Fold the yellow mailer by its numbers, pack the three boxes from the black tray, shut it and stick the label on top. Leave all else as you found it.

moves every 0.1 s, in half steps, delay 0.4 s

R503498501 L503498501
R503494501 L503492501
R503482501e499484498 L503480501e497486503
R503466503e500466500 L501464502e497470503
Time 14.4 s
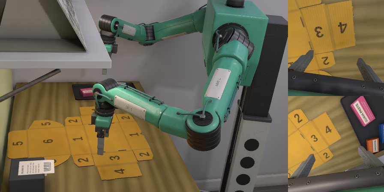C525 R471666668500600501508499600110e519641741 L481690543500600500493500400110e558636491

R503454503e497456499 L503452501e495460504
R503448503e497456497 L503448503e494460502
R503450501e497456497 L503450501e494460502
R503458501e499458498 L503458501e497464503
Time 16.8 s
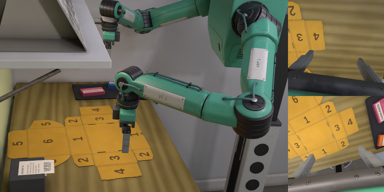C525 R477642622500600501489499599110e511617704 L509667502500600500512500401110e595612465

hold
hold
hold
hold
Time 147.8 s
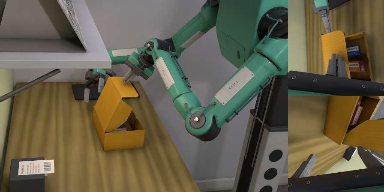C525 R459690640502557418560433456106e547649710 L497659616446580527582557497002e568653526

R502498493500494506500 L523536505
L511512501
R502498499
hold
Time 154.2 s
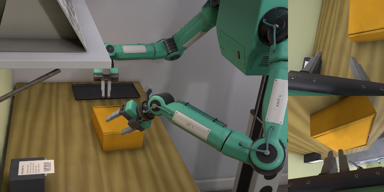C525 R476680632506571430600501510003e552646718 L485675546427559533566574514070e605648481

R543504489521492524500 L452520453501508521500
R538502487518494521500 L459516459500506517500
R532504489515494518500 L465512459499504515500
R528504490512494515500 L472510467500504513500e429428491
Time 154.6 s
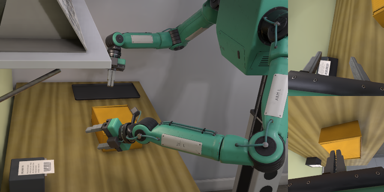C525 R481677645496581442597517517003e558639731 L469680531418541540549587510070e598638474

R529504492512496515500 L472510467499504511500
R531502491513496514500 L474512475499506511500
R523500492510496511500 L471532478499504511500
L465576485499502509500
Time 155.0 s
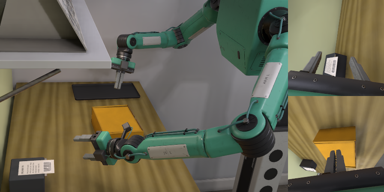C525 R487678642486587452593529524003e561638734 L460683522415531543538592509070e582620468

R502500499 L468578494499502504500
R501500502500500500500 L485540501
R503498501
L506498500
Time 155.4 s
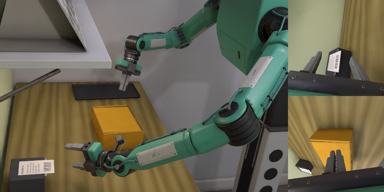C525 R492679641480588458589534529003e563639734 L453692516414524545531595508070e571620476

hold
hold
hold
R499502503 L501500502
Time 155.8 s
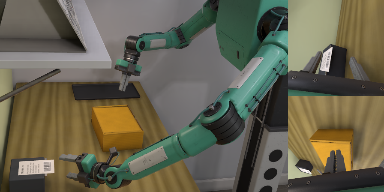C525 R492679641480588458589534529003e563639734 L451697516414524546530595507070e568623480

hold
hold
hold
L492496496501500502460
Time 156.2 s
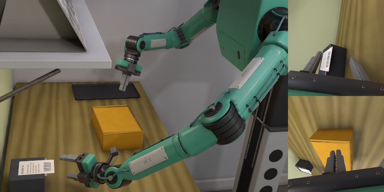C525 R491679641480588458589534529003e563639734 L451697516414524546530595507070e568623480

L482494491501500502460
L478494491500500500460
L476494487498498501480
L468494488
L462496488500500500500
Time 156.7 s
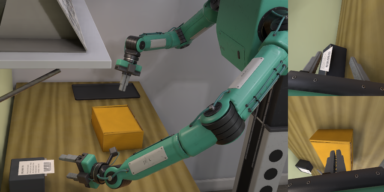C525 R492679641480588458589534529003e563639734 L449697516414523546530595508055e566623482

L475496496
L494496500
hold
L504496499500500500484
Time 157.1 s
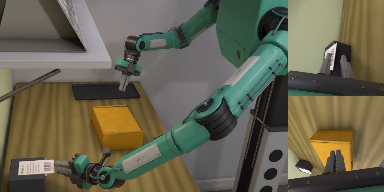C525 R491679641480588458589534529003e563639734 L442696513414523545529595507024e560623489

hold
hold
hold
hold
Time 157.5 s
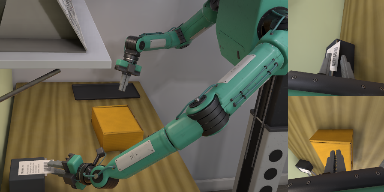C525 R491679641480588458589534529003e563639735 L440696513414523545530595507023e559623490

hold
hold
hold
L506496500
hold
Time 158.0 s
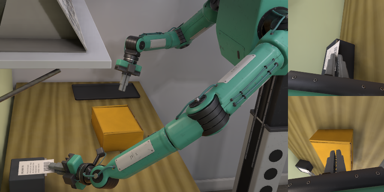C525 R491679641480588458589534529003e563639734 L440696513414523546530595507006e559623490

L504496499
hold
hold
L503496501500500500497
hold
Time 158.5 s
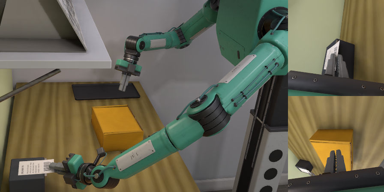C525 R491679641480588458589534529003e563639734 L440696513414523545530595507006e559623489

L504502499
L504494501
L504480501
L504466499
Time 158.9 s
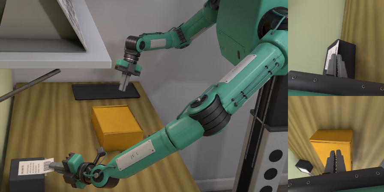C525 R492679641480588458589534529003e563638734 L440694512414522546529595507000e559622489

L508460504
L523452530500498500500
L539442558e542486450
L547444570
